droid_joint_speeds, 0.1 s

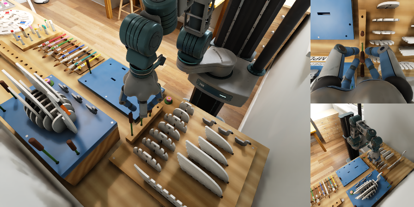R joints 42 -43 8 102 0 70 -44, 536 -102 1023, -1 0 -100, 71 71 -1, 31, tips 0 -25 158, 24 0 158, 0 25 158, -25 0 157. Torso joints 583. Base. Camera 802 110 1491, -52 -31 -80, -59 81 7

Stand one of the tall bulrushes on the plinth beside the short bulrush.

[0.02, 0.00, 0.01, 0.03, 0.00, -0.03, -0.02, 0.90, 0.000, 0.119, 0.000, -0.119, 0.000, 0.000, 0.000, -0.119, 0.000, 0.119, 0.000, 0.000, 0.000, 0.000, 0.000, 0.00]
